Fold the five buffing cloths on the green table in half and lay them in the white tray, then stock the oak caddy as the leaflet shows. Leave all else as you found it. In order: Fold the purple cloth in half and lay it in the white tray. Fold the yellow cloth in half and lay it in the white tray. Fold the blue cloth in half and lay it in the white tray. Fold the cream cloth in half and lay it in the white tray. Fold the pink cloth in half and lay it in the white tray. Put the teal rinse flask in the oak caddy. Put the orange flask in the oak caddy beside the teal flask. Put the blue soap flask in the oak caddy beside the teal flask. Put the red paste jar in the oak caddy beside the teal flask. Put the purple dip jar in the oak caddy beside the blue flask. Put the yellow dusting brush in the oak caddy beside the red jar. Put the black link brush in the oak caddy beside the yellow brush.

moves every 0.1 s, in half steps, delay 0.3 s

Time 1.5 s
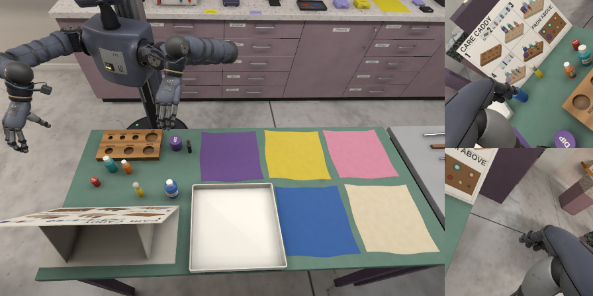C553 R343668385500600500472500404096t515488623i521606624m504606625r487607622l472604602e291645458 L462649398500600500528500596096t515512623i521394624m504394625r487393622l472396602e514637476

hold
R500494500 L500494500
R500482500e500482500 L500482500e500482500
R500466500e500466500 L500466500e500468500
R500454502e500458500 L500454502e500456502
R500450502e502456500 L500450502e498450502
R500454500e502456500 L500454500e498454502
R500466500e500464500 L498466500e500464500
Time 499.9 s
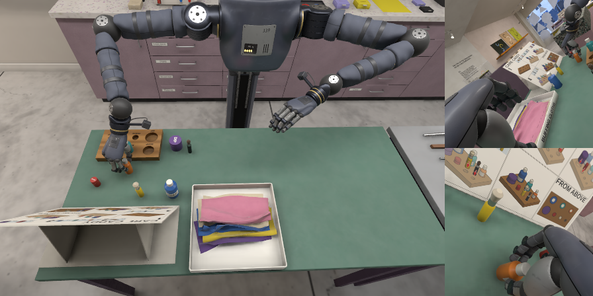C553 R418693372500600500470501405025t515523625i524562626m507565626r490540566l478539560e404611466 L560654391456584468571554545065t515493624i521413626m504413625r488412621l473411609e670604443

Rt501517496i499492498m499496498r500500497
Rm499494498l501500497
Ri498491497r500500497l501500497
Rm500493497r500500497
Rt502515497i498490497r500500497l501500498
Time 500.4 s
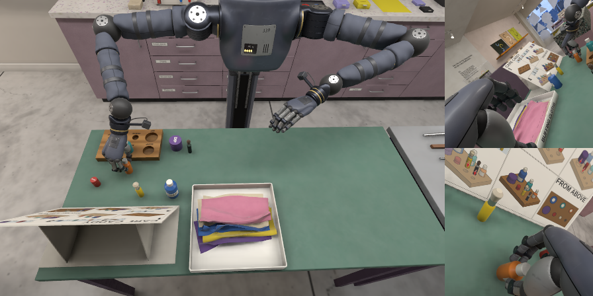C553 R418693373500600500470501405023t515525625i524562626m506564625r490540564l479539559e404611466 L560654391456584468571554545065t515493624i521413626m504413625r488412621l473411609e670604443

Rr500500497l500500498
R500496500t502516496l500500498
R500490500t502517496r500501497l500500498
R500480500m500493497l500501498
R498472502500502502500i498490497
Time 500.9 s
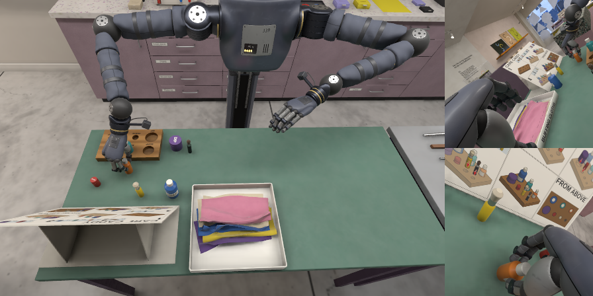C553 R418693373500600500470501405023t514525625i524561626m506563625r490540560l479539555e404611466 L560654391456584468571554545065t515493624i521413626m504413625r488412621l473411609e670604443

R493468505500504502500r499501499l500501499
R486470507500506500500t502518495l500501499
R473474511500512498500m500492497r500501499
R457478519500520500500i498489496r500502499l500501499
R447482525500526500500t502519495
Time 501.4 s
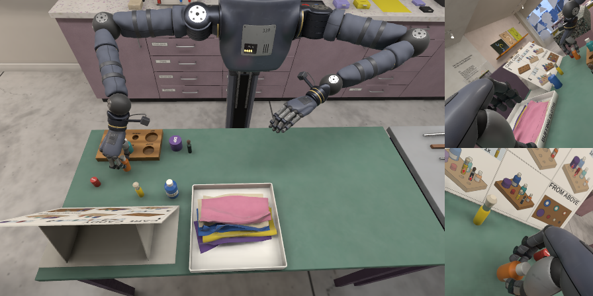C553 R418687373500600500468500405022t514525625i524561626m506563625r490541557l479540552e404609468 L560654391456584468571554545065t515493624i521413626m504413625r488412621l473411609e670604443

R445488529500528500500
R448492530500526500500
R456498533500522500500
R465502539502518500500e499488531
R472504545502518500500
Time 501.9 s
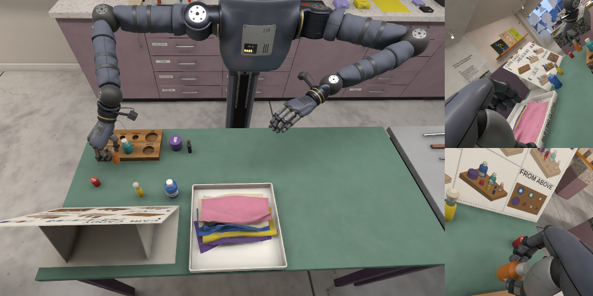C553 R406682378500600500451500413022t514525625i524561626m507563625r490543556l478542551e403604474 L560654391456584468571554545065t515493624i521413626m504413625r488412621l473411609e670604443

R476504544500516502500
R484508537500512500500
R491508525500508500500
R493512513t504519495
R496512507500502500500
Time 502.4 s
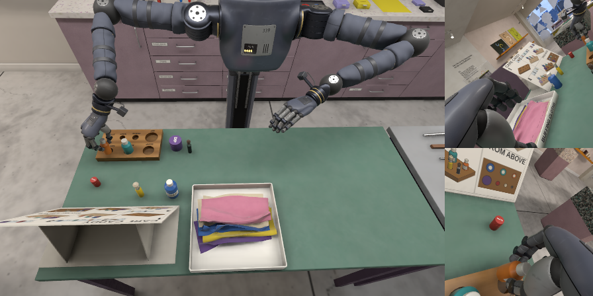C553 R396682389500600500436500423022t514525625i524561626m507563625r490543556l478542551e403601481 L560654391456584468571554545065t515493624i521413626m504413625r488412621l473411609e670604443

R499510504
hold
hold
hold
R500500498502500500500
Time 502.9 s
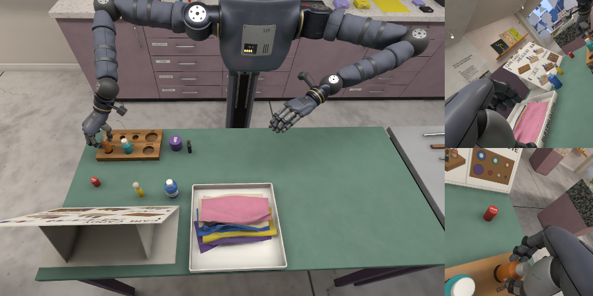C553 R395685393500600500432500426022t515525625i524561626m507563625r490543556l478542551e404599483 L560654391456584468571554545065t515493624i521413626m504413625r488412621l473411609e670604443

R501500496504500499500
R499502494506500499500
R499502496508500500500
R500502498506500499500
R500502498504500499500
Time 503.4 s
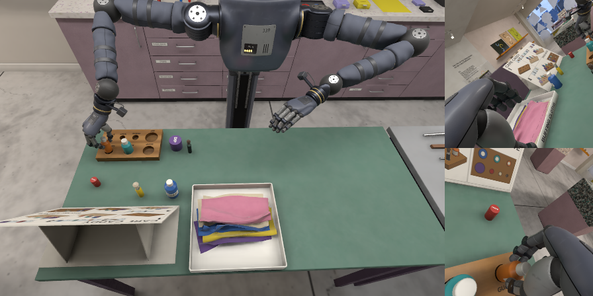C553 R395685392500600502432502426022t515525625i524561626m507563625r490543556l478542551e404600482 L560654391456584468571554545065t515493624i521413626m504413625r488412621l473411609e670604443

R500504498
R500508500
R500510500
R500512500
R500514500
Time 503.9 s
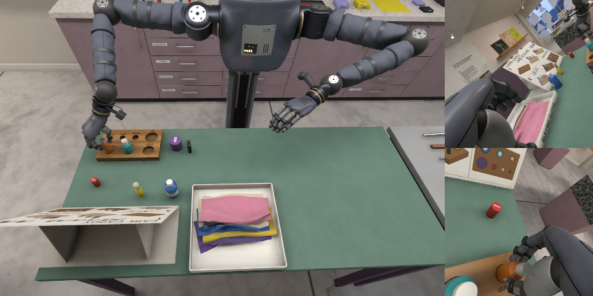C553 R395686392501600507432506426022t515525625i524561626m507563625r490543556l478542551e403601480 L560654391456584468571554545065t515493624i521413626m504413625r488412621l473411609e670604443

R500516500
R500514500
R500508500
R500504500
hold
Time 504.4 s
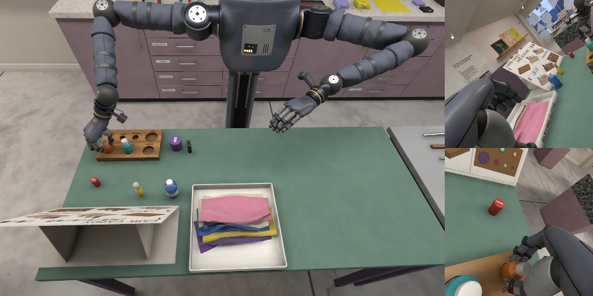C553 R395690392501600507432506426022t515525625i524561626m507563625r490543556l478542551e403602478 L560654391456584468571554545065t515493624i521413626m504413625r488412621l473411609e670604443

hold
Rt502510498i499494498m499496498
Rt500499500i500499500m500499500
Rt500498500i500502500m500502500
Rt500498500i500503500m501503500
Rt500497500i500504500m500504500
Rt500494500i500511500m500508500r500499502l500499501
